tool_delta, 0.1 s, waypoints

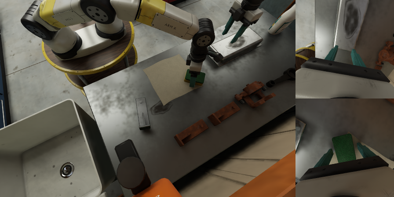R 227 607 384, 16 99 -6, -32 0 -95, 93. L 387 492 541, 0 100 0, 46 0 -89, 52. Camera 629, -2 92 40, 100 3 0

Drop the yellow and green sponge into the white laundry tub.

R500499499500500499461 L500499501500500500500
